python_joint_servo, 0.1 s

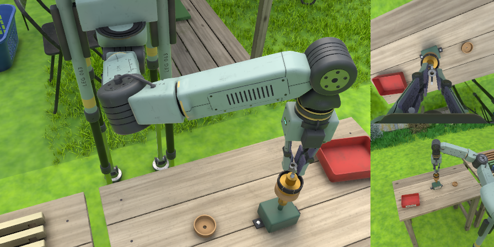R joints 11 109 -74 78 -74 109 -91, 700 278 226, 0 0 -100, -29 -96 0, 16. Torso joints 619. Base. Camera 1067 -59 808, -66 19 -72, 27 96 0
arm.servo_j([0.196, 1.909, -1.292, 1.358, -1.286, 1.902, -1.595])
arm.gripper.move(0.016)
torso.move(0.619)
base.move(0.000, 0.000, 0.000)

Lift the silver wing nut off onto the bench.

arm.servo_j([0.304, 1.911, -1.218, 1.516, -1.233, 1.924, -1.623])
arm.gripper.move(0.009)
